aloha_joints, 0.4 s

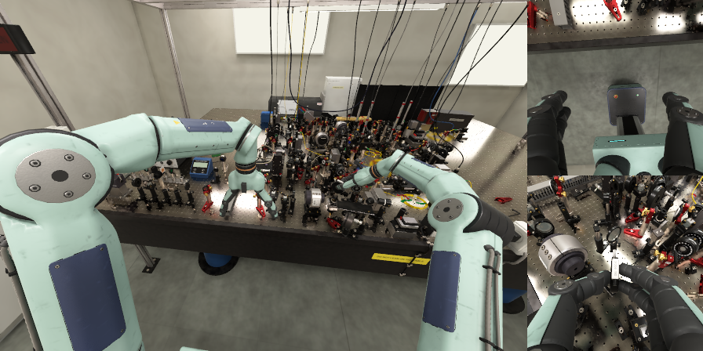R joints 15 49 8 54 -6 62 5, 851 -290 1048, 44 47 -77, 73 -68 0, 7, tips 0 -16 176, 15 13 177, -15 13 178. L joints -24 19 0 98 -44 86 96, 518 121 1147, 0 0 -100, 0 -100 0, 152, tips 0 92 177, 15 -91 178, -15 -91 178. Torso joints 522. Camera 58 11 1626, 82 10 -57, 12 -99 0
[-0.415, 0.328, -0.008, 1.711, -0.770, 1.501, 1.670, 1.00, 0.000, 0.092, 0.177, 0.015, -0.091, 0.178, -0.015, -0.091, 0.178, 0.269, 0.861, 0.145, 0.944, -0.101, 1.089, 0.092, 0.04, 0.000, -0.016, 0.176, 0.015, 0.013, 0.177, -0.015, 0.013, 0.178, 0.522]

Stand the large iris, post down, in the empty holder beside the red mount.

[-0.415, 0.328, -0.008, 1.712, -0.770, 1.500, 1.671, 1.00, 0.000, 0.092, 0.177, 0.015, -0.091, 0.178, -0.015, -0.091, 0.178, 0.246, 0.830, 0.128, 0.939, -0.109, 1.108, 0.132, 0.00, 0.000, 0.012, 0.161, 0.015, -0.006, 0.168, -0.015, -0.010, 0.168, 0.522]
